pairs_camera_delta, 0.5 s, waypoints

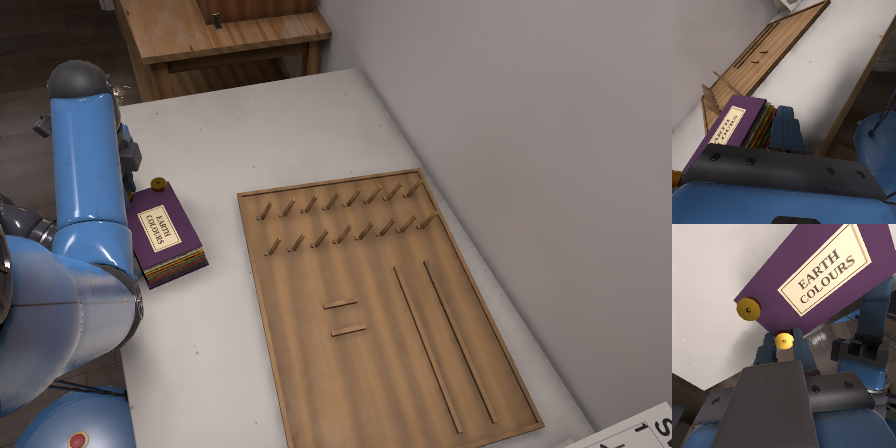R -365 -51 824, -11 58 81, 0 81 -58, 27. L -333 86 781, 87 44 24, -48 87 13, 0. Base. Camera 758, 11 -57 -81

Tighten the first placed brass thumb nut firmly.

R: position x=+6 y=-7 z=-5 rotation rx=+0.2 ry=-1.1 rz=-1.6 grip=+9 | L: position x=+0 y=+0 z=+0 | base forward=+0 left=+0 turn_left=+0.0
